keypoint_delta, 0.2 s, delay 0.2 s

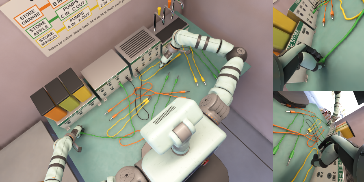R 70 956 568, -8 99 8, -77 -1 -64, 13, tips 15 22 91, 14 57 92, 5 37 62. L -456 1090 197, -9 100 3, -23 1 -97, 10, tips 13 -28 104, 18 -50 105, 4 -50 106. Base. Camera 1104, -10 92 39, 99 10 0

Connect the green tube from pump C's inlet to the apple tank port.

R500500500504500503497500497t500500500i500501500m500500500 L509470509500500514501500494t502482494i499510496m500507497 B500500500
